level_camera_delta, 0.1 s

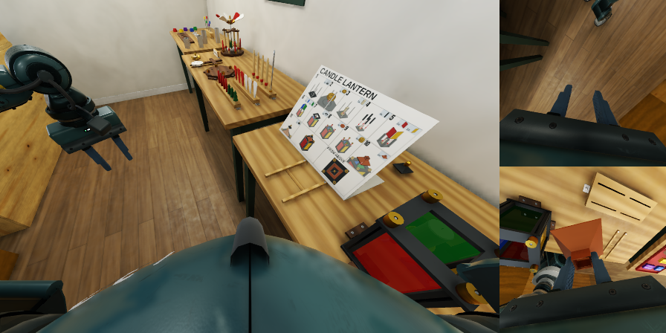R 523 208 0, -20 93 -31, 83 -1 -55, 31. L -338 307 293, 0 100 -1, -70 0 -72, 40. Base. Head 0 49. Camera 489, 0 75 66, 100 0 0

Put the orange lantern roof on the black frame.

R450487529500521501469 L500500500 B500500500
